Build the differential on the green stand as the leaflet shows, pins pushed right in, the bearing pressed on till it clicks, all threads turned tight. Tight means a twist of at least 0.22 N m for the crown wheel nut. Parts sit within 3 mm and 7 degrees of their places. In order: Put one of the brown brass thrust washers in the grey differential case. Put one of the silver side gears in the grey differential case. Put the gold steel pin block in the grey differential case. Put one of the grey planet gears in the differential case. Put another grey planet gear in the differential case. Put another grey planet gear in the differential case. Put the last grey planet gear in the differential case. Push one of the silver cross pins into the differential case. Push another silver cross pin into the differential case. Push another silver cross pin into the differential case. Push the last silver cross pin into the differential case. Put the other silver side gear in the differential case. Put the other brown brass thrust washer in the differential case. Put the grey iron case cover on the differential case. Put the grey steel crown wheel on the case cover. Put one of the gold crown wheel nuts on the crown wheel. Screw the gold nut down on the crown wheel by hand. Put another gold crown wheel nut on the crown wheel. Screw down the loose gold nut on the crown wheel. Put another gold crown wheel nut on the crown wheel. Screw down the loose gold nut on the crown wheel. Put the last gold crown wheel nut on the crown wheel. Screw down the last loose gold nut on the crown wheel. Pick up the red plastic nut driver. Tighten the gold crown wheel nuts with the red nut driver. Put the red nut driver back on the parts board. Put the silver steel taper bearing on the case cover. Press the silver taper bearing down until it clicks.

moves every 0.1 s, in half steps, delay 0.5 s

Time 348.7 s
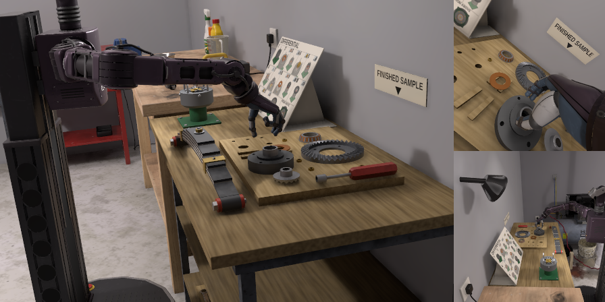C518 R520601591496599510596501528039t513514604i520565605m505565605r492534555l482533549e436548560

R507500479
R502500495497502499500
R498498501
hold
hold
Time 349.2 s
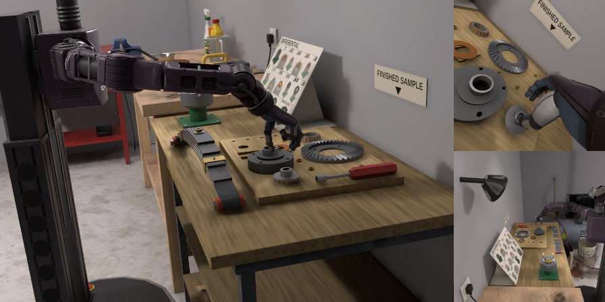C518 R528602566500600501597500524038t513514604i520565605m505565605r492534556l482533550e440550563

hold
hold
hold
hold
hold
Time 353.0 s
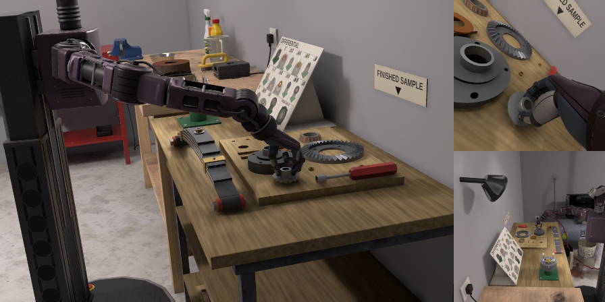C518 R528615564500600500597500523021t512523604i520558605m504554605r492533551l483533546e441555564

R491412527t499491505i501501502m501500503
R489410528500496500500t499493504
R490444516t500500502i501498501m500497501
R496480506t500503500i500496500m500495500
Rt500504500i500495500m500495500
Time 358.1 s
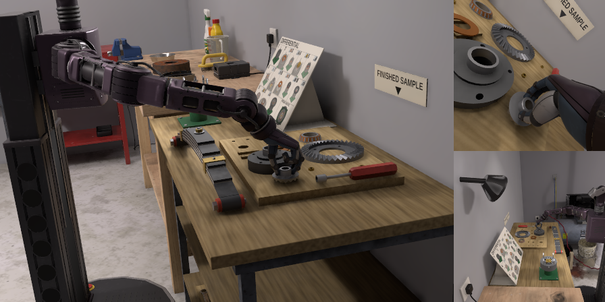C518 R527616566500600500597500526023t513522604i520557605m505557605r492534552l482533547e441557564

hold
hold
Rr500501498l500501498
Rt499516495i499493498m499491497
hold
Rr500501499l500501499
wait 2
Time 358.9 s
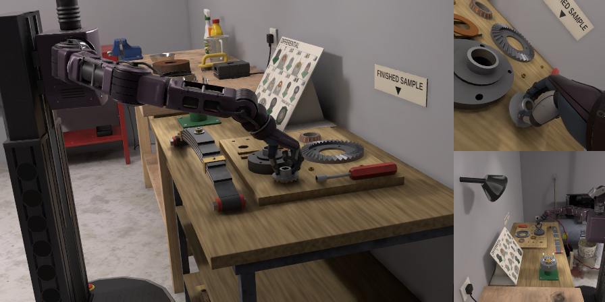C518 R527616566500600500597500526022t514522604i520556605m505557605r492534549l482534544e441557564

Rt500509498i499497499m500496498
Rt501500500i500501500m501500500r500499500
Rt500498500i500503500m500502500
Rt500496500i500504500m500504500
Rt500496500i500505500m500505500
hold
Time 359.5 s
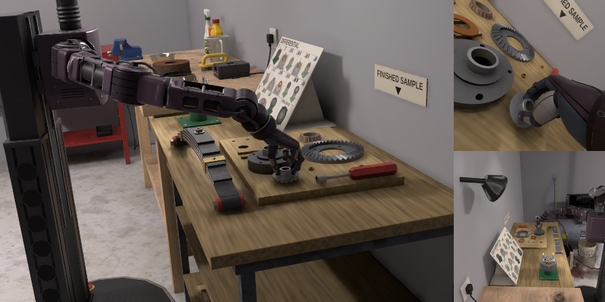C518 R527616566500600500597500526022t513522604i520556605m504558605r492535547l482535543e441557564

Ri500502500m500502500
hold
R498498501
R499498498
Rt499505500i500495500m501495500r500499508l501498508
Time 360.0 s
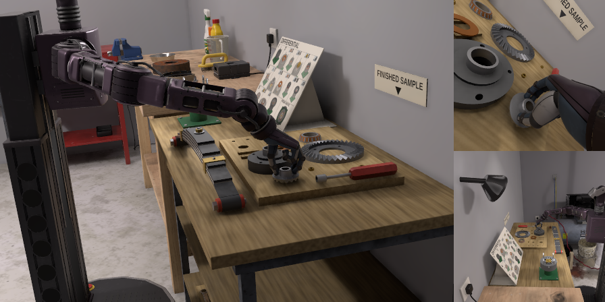C518 R527616566500600500597500526031t513518604i520561605m505562605r492534547l482535543e441557564

hold
Ri500495500m501495500
Rt500499500i500495500m500495500l500500502
Rt500499500i500499500m500497500
R498500501t500506499i499498499m500498499
Rt501514497i499496499m500497498r500500498l500500498
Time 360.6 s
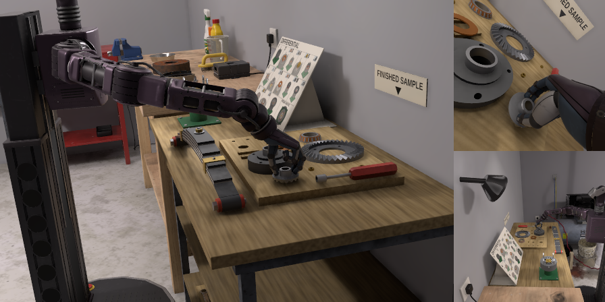C518 R527616565500600500596500526028t513519604i520559605m505560605r492533553l482533548e441557564

Rt501518495i499494498m500495497
Rt501516496i499493498r500500497l501500498
Ri499492498m499493498l501500498
Rr500500498
Rr500500498l500500498
Rr500500498l500500498
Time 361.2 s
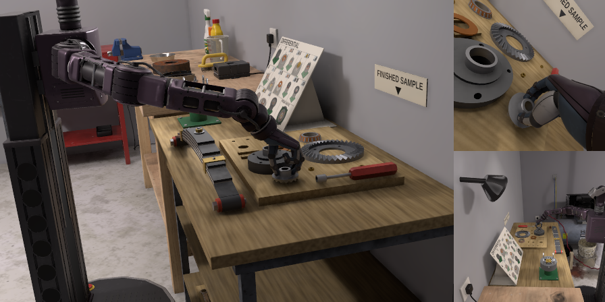C518 R527616565500600500597500526024t513521604i520557605m506558605r492533554l482533549e441557565

hold
Rr500500498l500500498
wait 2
R499488503t501517495i499492498m500492497r499501499l500501499
R498478501
R498472501m500491497
R496472502i500496499m500489496r500501499l500501499e498482496
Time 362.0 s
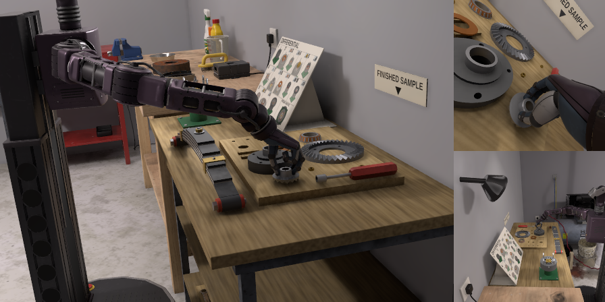C518 R527616565500600500597500526023t513521604i520556605m505557605r492533549l482533545e441557565

R496480502t501510497i500497499m500493498
R499492503i500497499m500497499r500501499
Rt499491505i501501502m501502503r500499508l500498507
Rt498491505m501501503
Rt499494504i501501502
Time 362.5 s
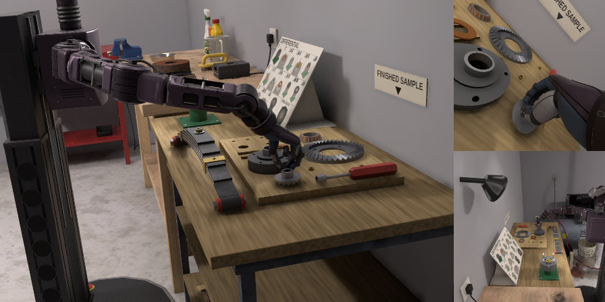C518 R527612565500600500597500526001t514536600i519549603m505550602r491534548l482534544e441555564

Rt499501501i500497500m500497501
Rt500504500i500495500m500496500
Rt500505500i500495500m500496500
Rt500504500i500496500m500495500
Rt500502500m500499500
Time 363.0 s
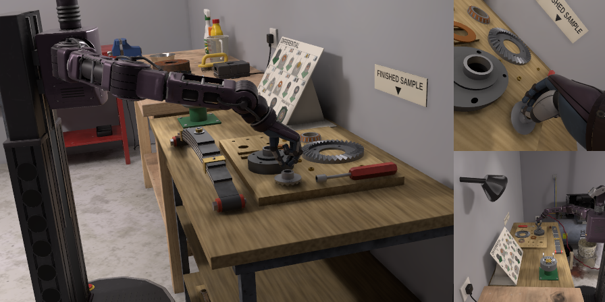C518 R528611565500600500597500526006t513530604i520549605m505549605r492533555l482532550e441554564

Rt501507497i499496498m499496498r500500499l501500499
Rt502515494i498492497m499493496r500500497l501500498
Rt502518492i497491496m499492496
Rt501507498i499496499m500497499l501500498
Rt500502500i499499500m500499500r500500498
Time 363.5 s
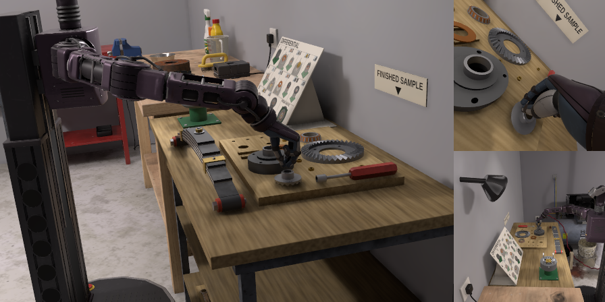C518 R528611565500600500597500526000t513535605i520544605m505544605r492534556l482533550e441554564

Rt500496501i500506502m500497497l500500499
Rt499481503i500520503m499490485r500500499
Rt499471503i497536501m499490470r500500501l500500501
Rt498458499i495535499m500496464r500500502
Rt501468497i494527496m501502475
Rt501478496i495515496r500500502l500500502
Rm501501497
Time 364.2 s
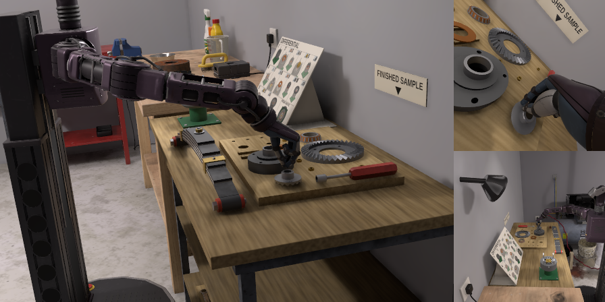C518 R528611565500600500597500526000t513536604i520546606m505542603r492533552l483533547e441554564

Rm500501497
R498496501t500510501i499493501r500500501
R495490494500502496500i499489501m500501498
R491482486502502490500t500514501i500489501
R486474480503502488500t500511500i500488500
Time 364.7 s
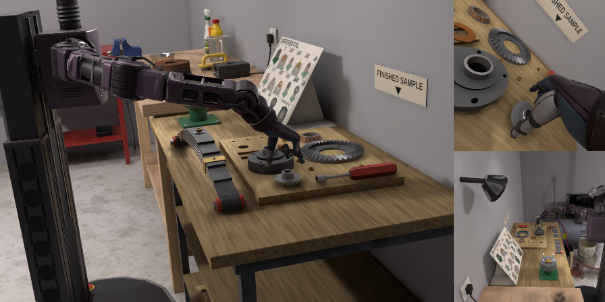C518 R528611565500600500597500526057t512492604i514587604m505536565r492533554l482532549e441554564

R485472478505504487500t500510500i500487500
R489476481503504488500t500512500i500488500
R491482486502502490500t500511500i500488500
Rt500509500i500488500
Rt500508500i500488500
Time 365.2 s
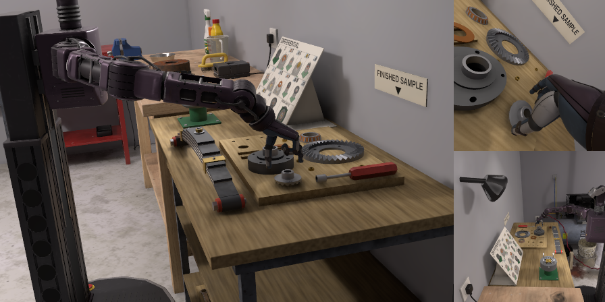C518 R527609563504600501597496525042t513502605i512578605m505537562r492533555l482533550e437553561

Rt500510500i500495500
Rt500504500i500495500
Rt500505500
Rt500503499i500495499
Ri500499500
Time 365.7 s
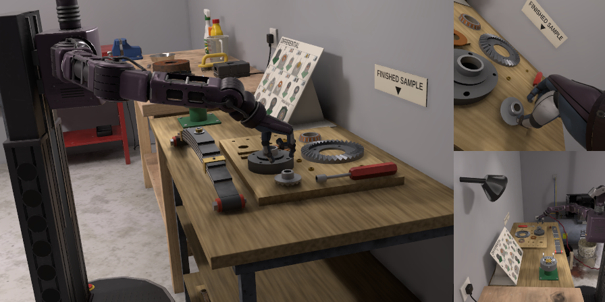C518 R525605559512599503597488523018t512517605i512559605m505537562r492533555l482533550e433553558

Rt500502500
hold
hold
hold
R499512503
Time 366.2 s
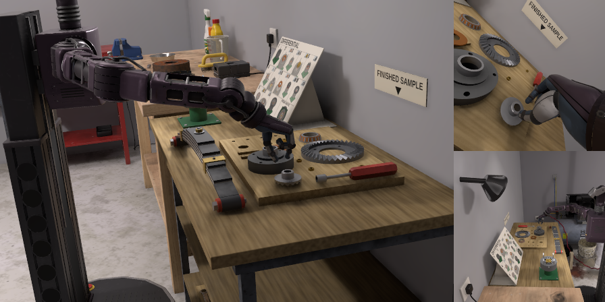C518 R525605559512599503597488523006t513525605i513552605m505537562r492533555l482533550e433553558

R499528503
R498536501
R498532501
R499526503
R497520504
R496518502
R498514501
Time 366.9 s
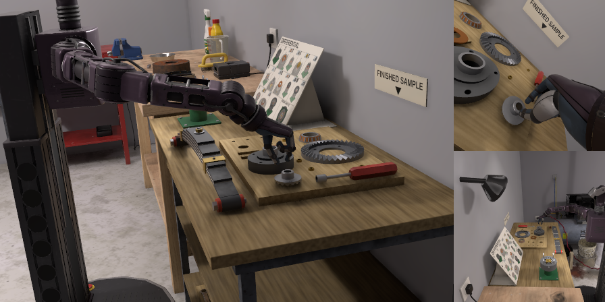C518 R525609559512599503596488523005t513527605i513552606m505537562r492533555l482533550e434555558

R499508503
hold
hold
Rt500505500i501495500
Rt500505500
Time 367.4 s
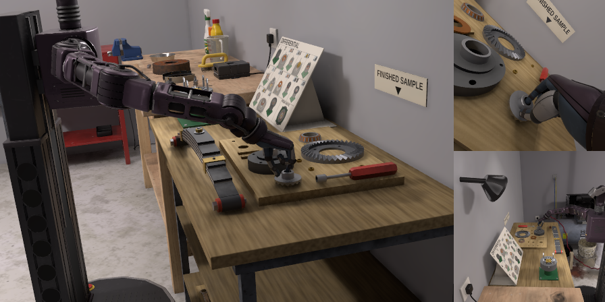C518 R525615559512599503597488523005t513527605i513552605m505537562r492533555l482533550e434558559

Rt500505500i501494500
Rt500505500
Rt500505500i500499500
Rt501512495i502486494m500500499r500501499l500500499
Rt503524488i505473486m500500497r500500498l500500498
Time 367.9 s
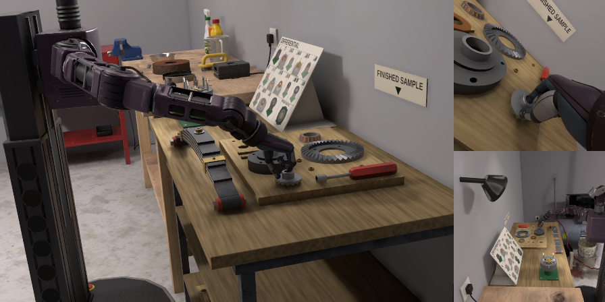C518 R525616559512599503597488523002t512529605i513551606m505537562r492533555l482533550e435558559

Rt505532479i508464476r500500497l501500498
R498496501i508466478m500500497l501500498
R498486501m500500497r500500498l501501498
R499474503r500500498
R497466504t508530482m500500497r500500498l500500498
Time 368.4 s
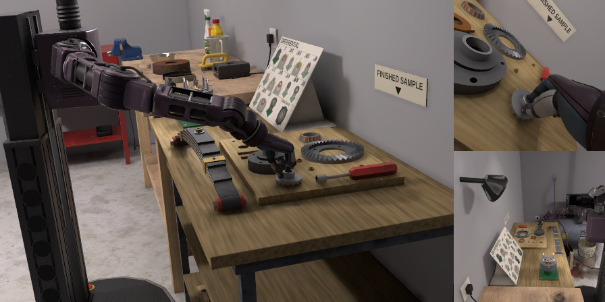C518 R525616559512599503597488523000t512535605i513549606m505537562r492533555l482533550e435558559

R497464504
R496466502t509516490i502493495m500500498r500500498l500500498
R498474501t508515491i500497499m500500498r500500498
R498484501t504487508i495521513m500498506r500500505l500500505
Rt504486508i496518511
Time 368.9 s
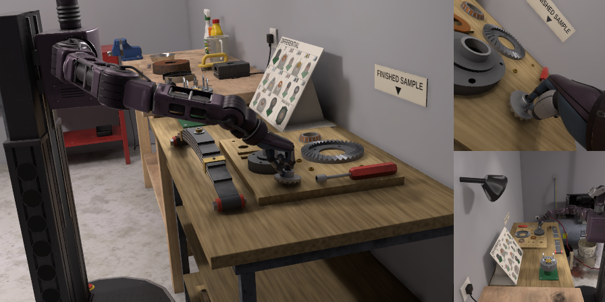C518 R526613559511599503597488523000t504544599i516535601m505537557r492534551l483533546e434556559

Rt504487507i497515508
Rt505494502i499506503
Rt505494502m500499499r500501499l500500499
Rm500500498r500500498l500500498
Rt505495502m500500497r500500497
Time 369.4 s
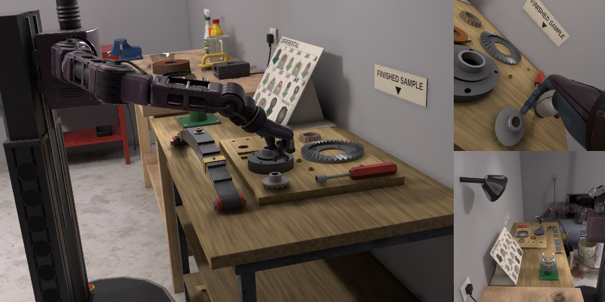C518 R525607559512599503597488523000t508547599i516530599m505538559r492533552l482533547e433554558

Rt504495503i499507503r500500498l500500498
Ri500507503m500499500r500501500l500500499
Rt504495504l500500501
Rt504495503i500508502m500500502r500500502
Ri500507502
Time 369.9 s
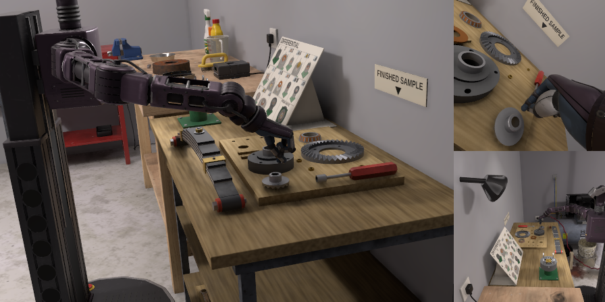C518 R525607559512599503597488523000t507543601i516533602m505537559r492533553l482533548e433554558

Rl500500501
Rt504501500i501499500l501500500
Rt503497501i500505502m500499501
Rt503483504i501520505m499501514
Rt502467504i504540505m499515533
Rt498455501i504544503m500542542r499500501l500500501
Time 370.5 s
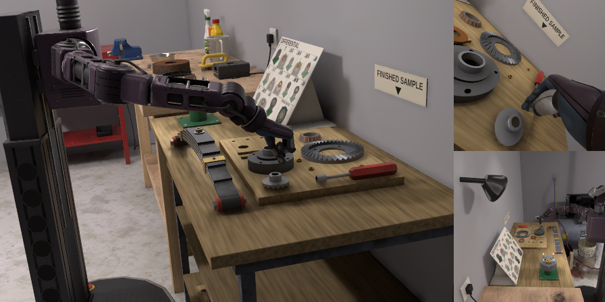C518 R525607559512599503597488523000t507541603i516536603m505537561r492534554l482533549e433554558

Rt502461497i504534498m501552530
Ri502520496m501534513
Rt504488497m501518500
Rm500507500
Rt501498500i499501500m500506500
Rm500503500
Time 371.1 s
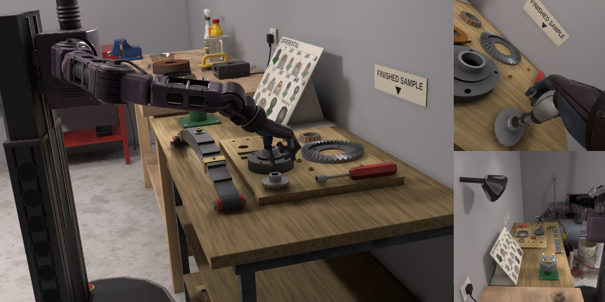C518 R525607559512599503597488523048t508507607i520575608m504559601r492534555l483533549e433554558

Rt501500501
R494500501499500503500t501506502i499497501m500499500
R487502495498500510500t501514503i499494502m500496500r500500499l500500499
R480502492496500515500t501505501i500496501m500498500r501500500l500500501
R478502491496500515500t500517503i500490502m500491501r500500499l500500499
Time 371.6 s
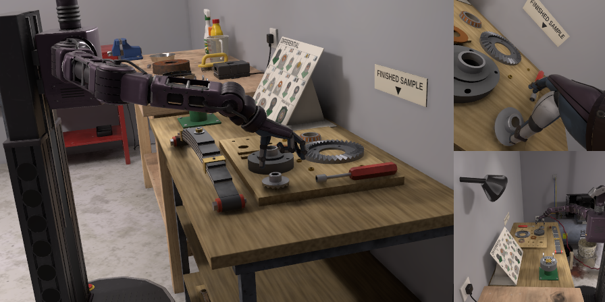C518 R525607559512599503597488523081t512489603i521589604m505589606r491534555l482533550e433554558

R481502493497500512500t500501500i500501500m500498500r500500501l500500501e503488501
Rt500495499i500504499
R496498502499500503500
hold
hold
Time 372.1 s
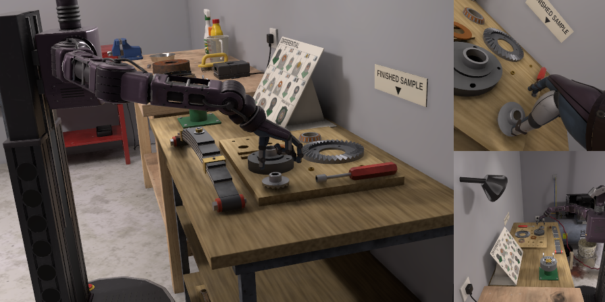C518 R522608557503600501597497523072t513499605i520581607m505586606r492534555l482533550e433553558

hold
hold
hold
R499512503
R499526503
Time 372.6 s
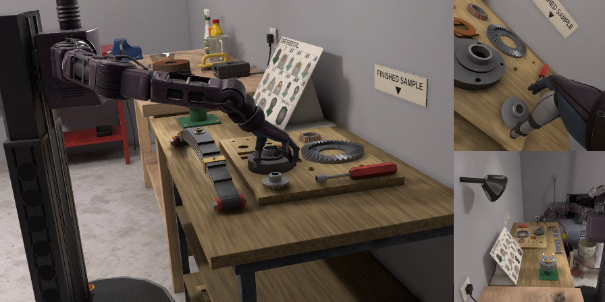C518 R521608557500600500597500523078t513494605i520585606m505585605r492534556l482533550e434552558

R499534503
R499532503497500499500
R499528503
R499522503
R496518502
R497514504
R499510503
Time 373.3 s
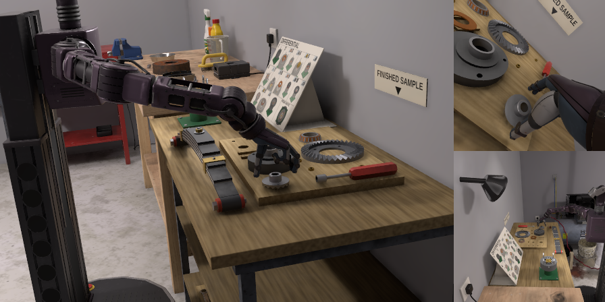C518 R521614557500600500597500523078t513494605i520585606m505585605r492534556l482533550e435555559

hold
R498498501
Rt500505500i500498500m500496500
hold
Ri500498500m500495500
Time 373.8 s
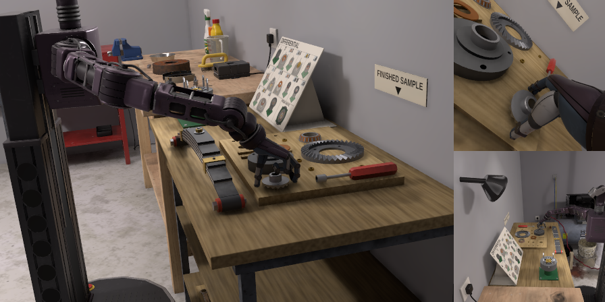C518 R521619557500600499597500523078t513494605i520585606m505585605r492534556l482533550e436557560

Rt500504500i500497500m500495500
Rt500504500m500495500
Rt500504500i500497500m500495500
Rt500504500i500498499m500495500
Rt500499500i500498499m500495500
Ri500497500m500500499
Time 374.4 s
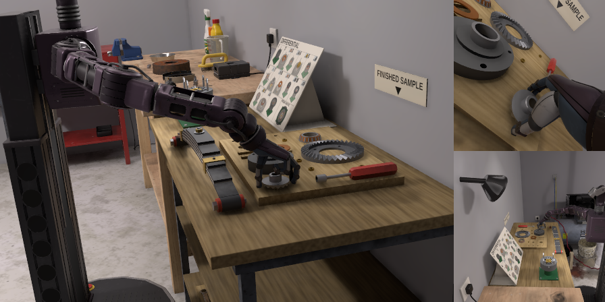C518 R521619557500600499597500523070t513499605i520582606m505580605r492534556l482533550e436557560

Ri500495500
Ri500495500m500501500
hold
Rt500504500i500499500m500498500
Rt500511501i500497501m500495500r500500498l501500498
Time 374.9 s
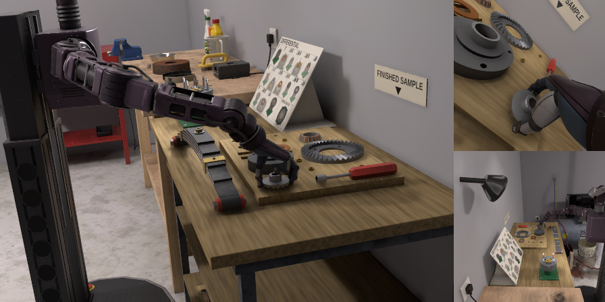C518 R521619557500600499597500523063t513501605i520578605m505575606r492534556l482533550e436557560

Rt500517500i500494500m500492499
Rt500517500i500492500m500492499r500500497
Ri499491500m500491499l501500498
Rt501516499i499491500r500500498
Rr500500498l500500498
Rm500491499r500500498l500500498
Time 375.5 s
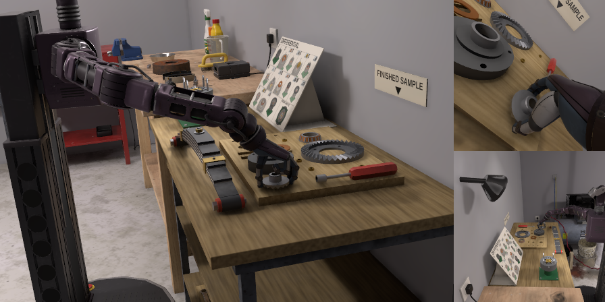C518 R521619557500600499597500523059t513503605i520574606m505574605r492534554l482533549e436557560

hold
Rr500500498l500500498
hold
hold
Rr500501498l500501498
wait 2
R497484504
R497472504
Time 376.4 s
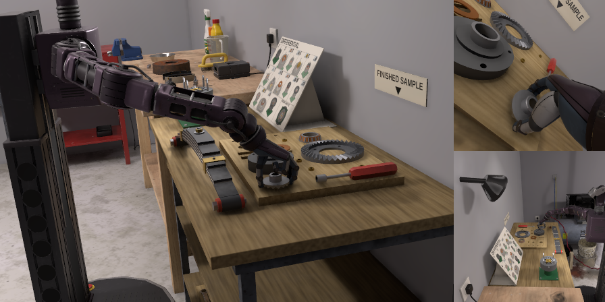C518 R521619557500600499597500523058t513503605i520573606m505573605r492534549l482533544e436557560

R499466503r500501499l500501500
R496470502t500517498i499492499m500490498
R498480501t500514498i500490499m500490499
Rt500513498i500491499m500490499r499501499
R499498503t500506499m500493500r499501500
hold
Rr500500501
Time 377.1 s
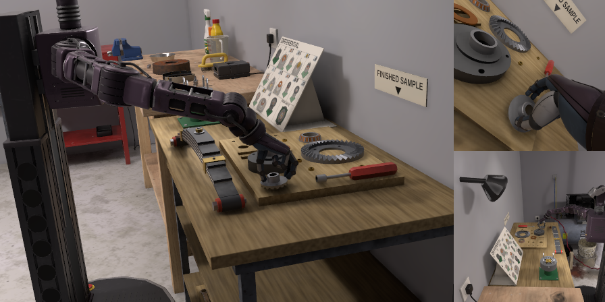C518 R521615557500600499597500523038t514515604i519566605m505566604r492535548l482534543e434555559

R499498503t499497501i500501500m500501501r500500501l501500501
hold
Rt499500500i500498500m500497500
Rt500504500i500496500m500496500
Rt500503500i500497500
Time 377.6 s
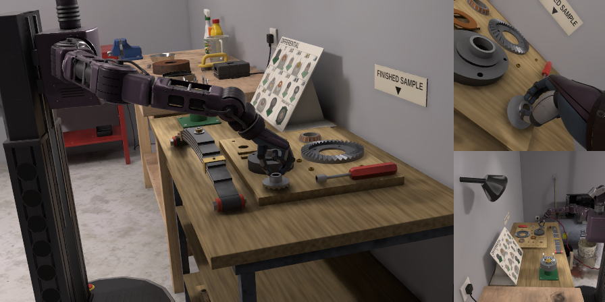C518 R521613557500600499597500523018t514526603i519556604m505556604r491536548l482535543e434555559

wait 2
R498500501
hold
Rt500497501i501504501m500502500r500500501
Rt500484503i501516503m500515502r500499504l501499503
Rt500472502i501527502m500526501r500499503l500499503
Rt500472500i500526500m500526500r500499505l501498505
Rr500499504l500499503
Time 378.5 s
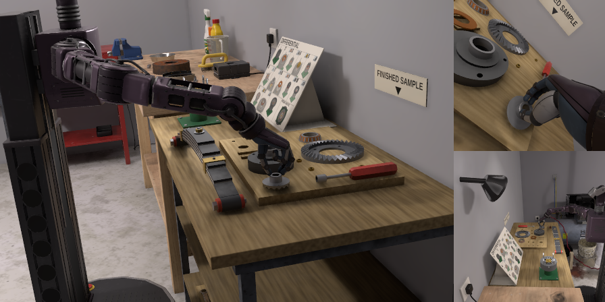C518 R521613557500600499597500523017t513525604i519554604m505556605r491536548l482535544e434554559

Rr500499503l500499502
R497506499l500500501
R497516495r500500501l500500501
R499522494502500499500
R498522496
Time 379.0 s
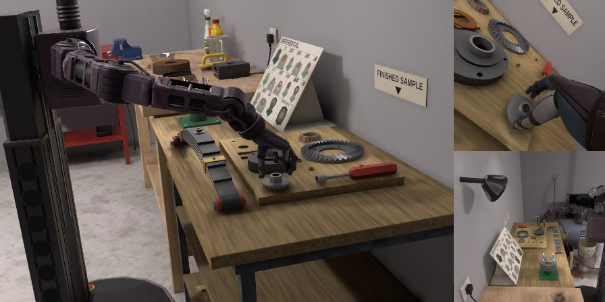C518 R521613557500600499597500523069t513499606i520581607m505580606r491534553l482533548e434555559

R498520501
R499518503
R499512503
hold
hold
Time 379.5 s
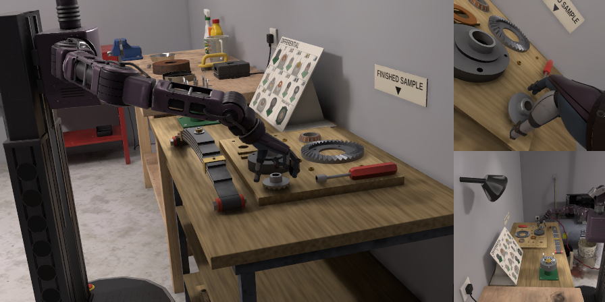C518 R521617555500600500597500523078t513494605i520584606m505584605r491534555l482533550e435557560

Rt500502500m500498500
Rt500504500i500498500m500495500
Rt500504500
Rt500504499m500495500
Rt500504500i500498499m500494500
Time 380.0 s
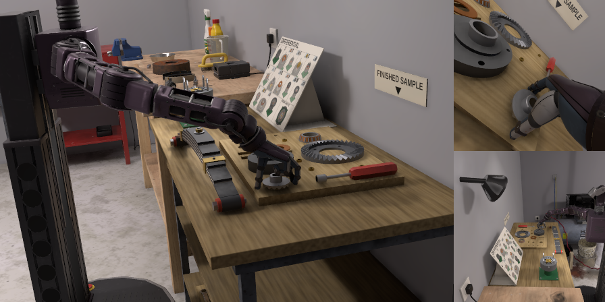C518 R521620556501600500597499524078t513494605i520584606m505584605r491534555l482533550e436558560

Rt500505500i500497499
Rt500506500m500494500
Ri500495500m500494500
Rt500505500i500494500
Rt500501500i500494500m500500501
Rt500504500i500498500m500498500
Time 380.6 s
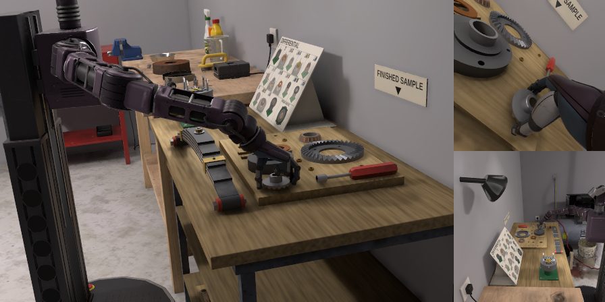C518 R521620555501600500597499523068t513500604i520581606m505580605r491534555l482533550e436558560

Rt501528497i499488500m500487499r500500498l500500499
Rt504548486i498478498m500477495l501500498
Rt506557477i498470496m499471492r500500497
Rt505552478l501501498
Rt505543474i497467489m499479492r500500498l501500498
Rt506542473i497474491m500481494r500500498
